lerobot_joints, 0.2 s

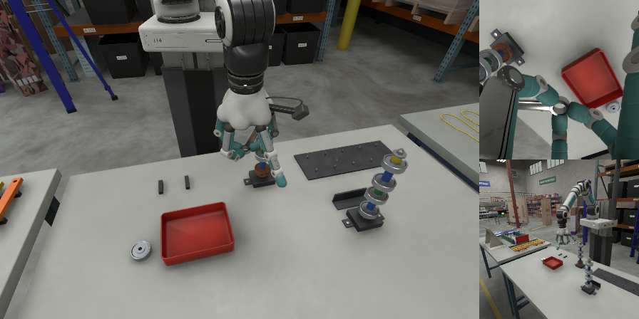R joints -25 41 89 1 52 95, 598 256 236, -3 1 -100, 33 -94 -2, 15, tips 0 -15 131, 108 -35 134, 10 14 132, -9 13 132, -110 -35 131. Torso joints 767. Base. Camera 999 274 575, -74 -6 -67, -7 100 -1
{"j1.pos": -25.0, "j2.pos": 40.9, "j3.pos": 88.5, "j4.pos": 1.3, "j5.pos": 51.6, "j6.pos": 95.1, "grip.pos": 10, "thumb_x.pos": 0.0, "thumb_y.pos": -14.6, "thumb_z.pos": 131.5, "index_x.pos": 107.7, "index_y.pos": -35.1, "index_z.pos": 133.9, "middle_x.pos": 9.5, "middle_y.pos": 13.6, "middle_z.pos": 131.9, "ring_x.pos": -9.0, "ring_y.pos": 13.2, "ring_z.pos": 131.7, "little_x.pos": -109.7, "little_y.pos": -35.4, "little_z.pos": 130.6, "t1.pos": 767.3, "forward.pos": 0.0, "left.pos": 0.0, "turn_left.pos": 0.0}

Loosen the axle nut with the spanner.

{"j1.pos": -25.7, "j2.pos": 41.9, "j3.pos": 86.8, "j4.pos": 1.8, "j5.pos": 52.4, "j6.pos": 91.0, "grip.pos": 0, "thumb_x.pos": 0.0, "thumb_y.pos": 1.4, "thumb_z.pos": 116.8, "index_x.pos": 109.5, "index_y.pos": -35.7, "index_z.pos": 132.1, "middle_x.pos": -0.2, "middle_y.pos": -0.7, "middle_z.pos": 118.6, "ring_x.pos": 0.3, "ring_y.pos": -0.9, "ring_z.pos": 118.6, "little_x.pos": -110.4, "little_y.pos": -35.8, "little_z.pos": 129.8, "t1.pos": 767.3, "forward.pos": -0.1, "left.pos": -0.1, "turn_left.pos": 0.0}
